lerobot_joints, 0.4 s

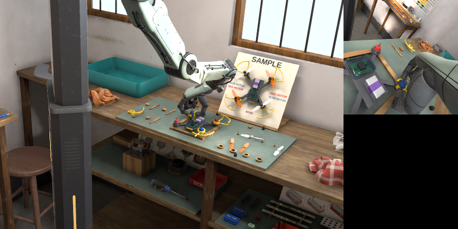R joints -35 35 46 35 -100 -119, 439 384 32, -3 3 -100, -90 44 4, 14, tips 23 33 128, 24 79 131, 8 54 76, -13 52 67. Torso joints 766. Base. Camera -202 -1378 838, 27 88 -40, 96 -27 6
{"j1.pos": -35.2, "j2.pos": 34.5, "j3.pos": 46.5, "j4.pos": 34.5, "j5.pos": -99.9, "j6.pos": -118.9, "grip.pos": 12, "thumb_x.pos": 22.6, "thumb_y.pos": 33.1, "thumb_z.pos": 128.4, "index_x.pos": 23.6, "index_y.pos": 78.6, "index_z.pos": 130.7, "middle_x.pos": 7.9, "middle_y.pos": 53.6, "middle_z.pos": 76.2, "ring_x.pos": -13.4, "ring_y.pos": 52.2, "ring_z.pos": 67.4, "t1.pos": 765.8, "forward.pos": 0.0, "left.pos": 0.0, "turn_left.pos": 0.0}

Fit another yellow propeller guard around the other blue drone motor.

{"j1.pos": -35.2, "j2.pos": 34.5, "j3.pos": 46.8, "j4.pos": 34.5, "j5.pos": -100.0, "j6.pos": -118.8, "grip.pos": 9, "thumb_x.pos": 22.6, "thumb_y.pos": 34.1, "thumb_z.pos": 128.4, "index_x.pos": 23.6, "index_y.pos": 76.6, "index_z.pos": 130.7, "middle_x.pos": 7.9, "middle_y.pos": 53.7, "middle_z.pos": 76.1, "ring_x.pos": -13.4, "ring_y.pos": 52.3, "ring_z.pos": 67.5, "t1.pos": 765.8, "forward.pos": 0.0, "left.pos": 0.0, "turn_left.pos": 0.0}
